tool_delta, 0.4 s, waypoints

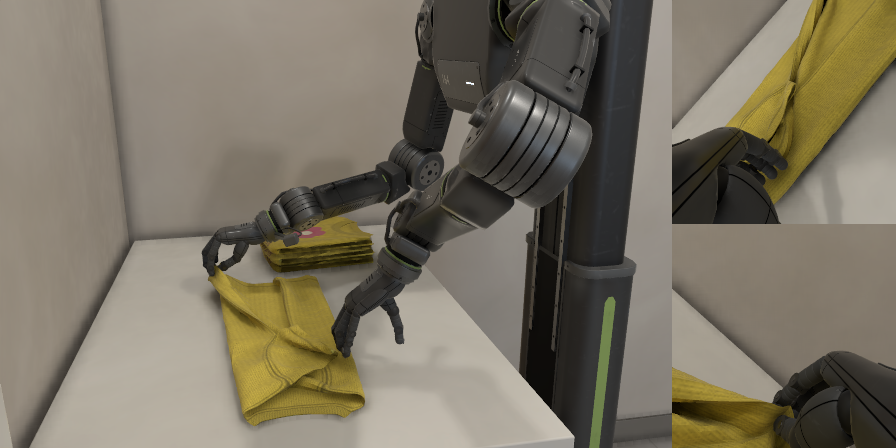R -237 414 1115, -46 88 -8, -87 -47 -14, 0, tips 11 42 101, 20 48 105, 3 52 106, -10 46 102, -23 47 92. L 45 425 835, 13 99 0, 99 -13 2, 67, tips 12 1 105, 17 -79 106, 3 -79 105, -11 -80 102, -23 -79 90. Base. Camera 464, -1 28 96, 100 2 0

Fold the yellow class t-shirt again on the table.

R499498500519500500519t502479504i497507500m501502499r500509500l500509500 L499503482501500501499t500499500i500500500r500500500l500498500 B500500500
